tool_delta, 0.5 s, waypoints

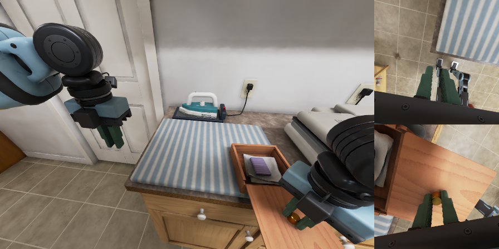R 237 324 107, 0 100 0, 52 -1 -86, 17. L -190 227 241, 0 100 -1, 99 0 -15, 15. Base. Head 8 35. Camera 1270, 0 58 82, 100 0 0

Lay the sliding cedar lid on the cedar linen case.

R510486502500500500483 L500500500 B500500500 E501499
